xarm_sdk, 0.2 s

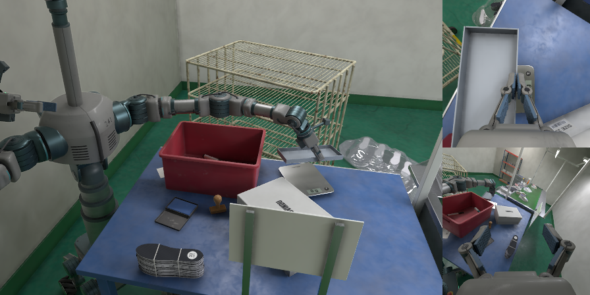R 297 -163 1285, 64 76 -16, 74 -53 41, 96. L 674 670 909, 38 40 -84, 82 -56 11, 2. Base. Camera 1185 -420 1662, -60 60 -53, 71 70 0
right.set_servo_cartesian([296.9, -163.4, 1284.7, 111.3, -63.7, 120.7])
right.set_gripper_position(850)
left.set_servo_cartesian([674.4, 669.5, 909.1, 172.8, -32.5, 59.7])
left.set_gripper_position(19)
base.move(0.0, 0.0, 0.0)

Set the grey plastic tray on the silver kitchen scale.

right.set_servo_cartesian([296.8, -163.2, 1284.7, 111.2, -63.7, 120.8])
left.set_servo_cartesian([679.6, 659.7, 869.7, 176.7, -34.1, 58.1])
left.set_gripper_position(0)
